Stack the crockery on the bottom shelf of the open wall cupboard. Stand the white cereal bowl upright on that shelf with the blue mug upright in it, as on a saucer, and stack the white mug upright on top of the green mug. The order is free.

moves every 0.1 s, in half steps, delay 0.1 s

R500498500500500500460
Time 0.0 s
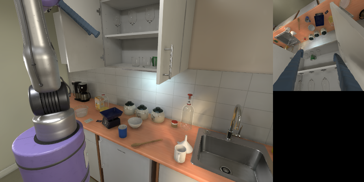C517 R420471517560564548450483585190e411410372

R506502500499502502460
R516510503501502504460
R530522505501504511460
R547534504499508516473
R557540505500510519500
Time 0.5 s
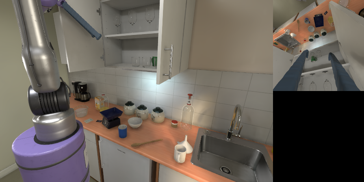C517 R426476517557568546455480587118e410410370

R558542507500512519500
R558542503502512520500
R558544501502512520500
R559546499502512520500
R558546501505512518500
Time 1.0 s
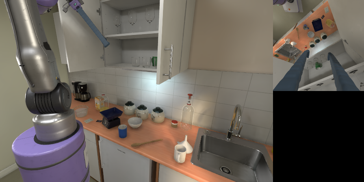C517 R442488518547578540470471591118e405410368

R558554501505514518500
R559562499504516520500
R561572500507518519500
R561582500507520519500
R556590496507520517500
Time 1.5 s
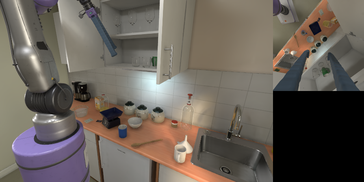C517 R459507519537585538490463592118e400410371

R549592496507520517500
R545596495508522515500
R542598492509522513500
R536600492507522511500
R530600490508522509500
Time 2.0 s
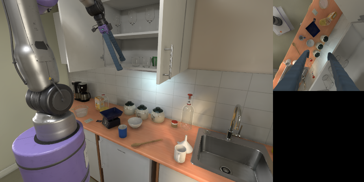C517 R471533517531587539514456589118e400409380

R525600493510522509500
R519602491510522509500
R515604492508522509500
R510604495508522509500
R508604494508522509500
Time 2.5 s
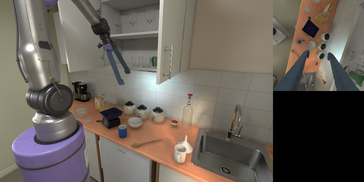C517 R477561516531586540536451579118e405409392

R509604492507520511500
R509598492507518512500
R512590493507516512500
R512584493507516512500
R511590491507516517500
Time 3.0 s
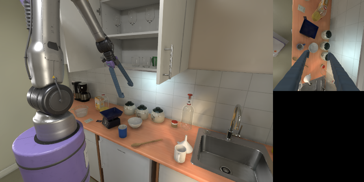C517 R479588514528587541554451568118e416411411

R511594491506516521500
R509588490506514523500
R507576490506512523500
R501578484505514525500
R498588479504514528500
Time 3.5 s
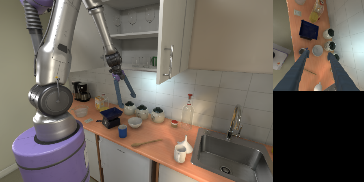C517 R481612511515589543572460557118e437420429

R495588475505512531500
R488586469505512533500
R482580463505510533500
R478576462505510533500
R477572459505510533500
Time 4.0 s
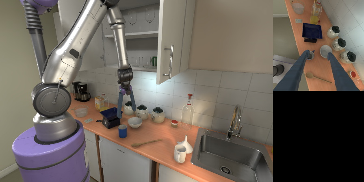C517 R478635503492588548586482547118e468436439

R475572459505510531500
R474570469504508526500
R479566481504506520500
R483554493502504513500
R490538499
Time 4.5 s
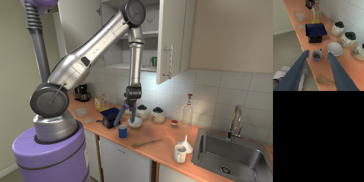C517 R472654496477582553591500541118e497459441

R493520502
R496506501
hold
hold
hold
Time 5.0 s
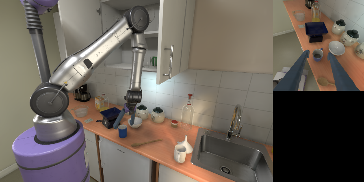C517 R472657496477582553591500541118e498461443

hold
hold
R498494499
hold
hold
